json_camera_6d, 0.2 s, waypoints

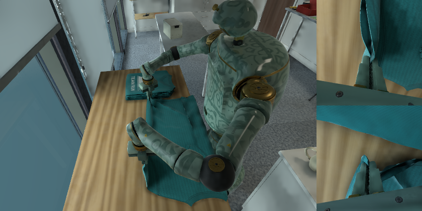R -56 -56 1177, 4 74 68, 83 -40 38, 3. L -59 241 775, 4 74 67, 100 -5 -1, 3. Base. Camera 1617, -4 -74 -68
{"right": {"position": [-0.056, -0.056, 1.177], "rotation": [-0.550, -0.549, 0.630, 0.834, -0.396, 0.383], "gripper": 0.003}, "left": {"position": [-0.059, 0.241, 0.775], "rotation": [-0.033, -0.672, 0.740, 0.999, -0.054, -0.005], "gripper": 0.003}, "base": [0.000, 0.000, 0.000]}

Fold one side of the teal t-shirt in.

{"right": {"position": [-0.053, -0.058, 1.175], "rotation": [-0.466, -0.585, 0.664, 0.884, -0.342, 0.320], "gripper": 0.005}, "left": {"position": [-0.050, 0.235, 0.771], "rotation": [-0.027, -0.672, 0.740, 0.999, -0.052, -0.011], "gripper": 0.005}, "base": [0.000, 0.000, 0.000]}
